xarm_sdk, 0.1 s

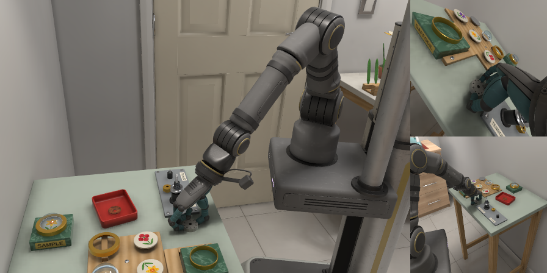R 380 359 817, -2 2 -100, 83 56 0, 18, tips 14 18 90, 14 60 91, 5 37 60. Base. Camera 314 1001 1368, 6 -89 -45, -100 -8 4
arm.set_servo_cartesian([380.3, 358.7, 817.5, -179.9, -1.7, 124.3])
arm.set_gripper_position(187)
arm.move_thumb(13.7, 18.1, 90.0)
arm.move_index(14.0, 60.1, 90.8)
arm.move_middle(5.3, 36.8, 59.8)
base.move(0.0, 0.0, 0.0)

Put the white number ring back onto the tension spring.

arm.set_servo_cartesian([379.9, 359.5, 817.0, -179.9, -1.7, 124.3])
arm.set_gripper_position(19)
arm.move_thumb(13.7, 21.2, 89.2)
arm.move_index(13.9, 56.4, 90.0)
arm.move_middle(5.3, 36.8, 56.1)
base.move(-0.1, 0.0, 0.0)
